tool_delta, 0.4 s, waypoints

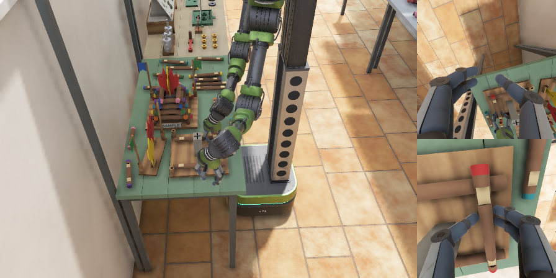R -18 1333 1316, 10 99 -2, 99 -10 2, 24, tips 0 -22 145, 12 19 146, -12 20 146. L -39 1122 904, 0 100 0, -94 0 34, 31, tips 0 25 145, 12 -23 147, -12 -23 147. Base. Camera 2203, -3 71 71, 100 4 0

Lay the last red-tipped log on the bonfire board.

R534503469500500503505t500499500i500502500m500503500 L500500500t500499501i500500500m500500500
